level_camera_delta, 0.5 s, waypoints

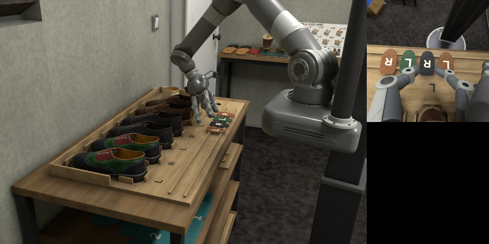R 141 553 1460, 52 84 -17, -32 0 -95, 37, tips 0 -31 176, 30 125 157, 0 29 178, -30 124 157. Base. Camera 641, 1 39 92, 100 -2 0

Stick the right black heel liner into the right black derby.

R499542499500500500501t500499500i500500500m500500500r500500500 B500500500
